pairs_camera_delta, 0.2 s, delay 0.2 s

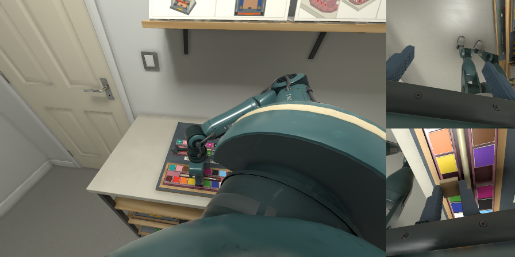R 24 197 579, 8 82 57, 14 -57 81, 27. L -466 282 33, 0 75 66, 62 -52 59, 110. Base. Head -52 41. Camera 590, 0 -75 -66

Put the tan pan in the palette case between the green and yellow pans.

R: position x=+1 y=+5 z=+4 rotation rx=+0.0 ry=+0.1 rz=+0.1 grip=-27 | L: position x=+0 y=+0 z=+0 | base forward=+0 left=+0 turn_left=+0.0
